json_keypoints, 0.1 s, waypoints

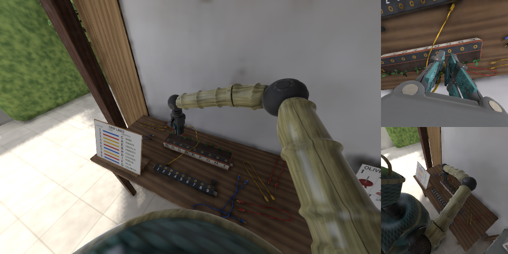R 672 342 264, 6 -1 -100, 47 88 2, 12. Base. Head 23 42. Camera 128 32 858, 69 29 -67, 39 -92 0
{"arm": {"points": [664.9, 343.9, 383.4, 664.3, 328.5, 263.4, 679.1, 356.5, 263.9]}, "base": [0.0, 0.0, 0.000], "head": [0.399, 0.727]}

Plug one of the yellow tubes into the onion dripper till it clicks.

{"arm": {"points": [654.0, 270.5, 328.8, 687.2, 251.8, 214.6, 692.6, 271.1, 214.7]}, "base": [0.3, 0.0, -0.001], "head": [0.392, 0.727]}
